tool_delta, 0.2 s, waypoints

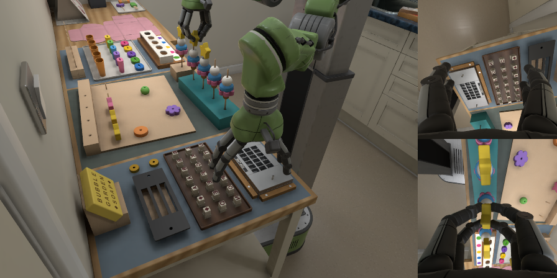R -43 369 1006, -8 100 -4, -87 -9 -48, 9, tips 18 -13 146, 18 12 144, -18 10 144, -18 -14 146. L 95 428 432, 0 100 0, -99 0 -16, 126, tips 18 74 147, 18 -74 147, -18 -74 147, -18 74 147. Base. Camera 576, 1 64 77, 100 -2 0

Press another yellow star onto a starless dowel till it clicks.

R501500507503500500491t500532480i500460472m500460472r500544470 L500500500 B500500500
